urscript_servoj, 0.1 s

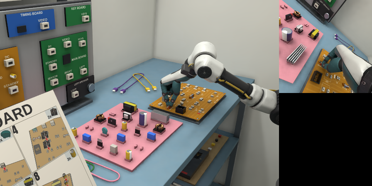R joints 15 28 113 12 -87 29, 492 -381 38, 1 0 -100, 93 -37 1, 0, tips 14 41 125, 17 51 125, 7 44 68, -10 41 60, -22 40 55. Torso joints 283. Base. Camera 420 589 489, 17 -90 -40, -98 -20 3
servoj([0.2592, 0.4873, 1.9660, 0.2151, -1.5243, 0.4990])
rq_move(255)
set_thumb([0.014, 0.041, 0.125])
set_index([0.017, 0.051, 0.125])
set_middle([0.007, 0.044, 0.068])
set_ring([-0.010, 0.041, 0.060])
set_little([-0.022, 0.040, 0.055])
set_torso([0.283])
set_base([0.000, 0.000, 0.0000])

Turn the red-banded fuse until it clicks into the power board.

servoj([0.2697, 0.4947, 1.9805, 0.2247, -1.5519, 0.5021])
set_thumb([0.016, 0.050, 0.122])
set_index([0.018, 0.043, 0.122])
set_ring([-0.011, 0.041, 0.061])
set_little([-0.021, 0.040, 0.054])
set_base([0.000, 0.000, 0.0003])
